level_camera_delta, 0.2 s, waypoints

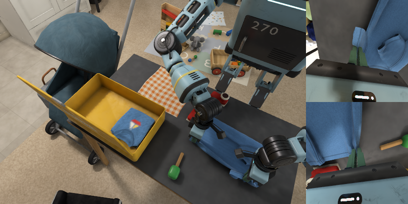R 184 777 342, -6 99 -10, -52 -12 -85, 5. L 353 748 174, -8 99 -13, 52 15 84, 5. Base. Camera 806, 0 82 57, 100 0 0

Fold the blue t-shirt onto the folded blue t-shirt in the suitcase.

R503497505496500502502 L507490511495500502502
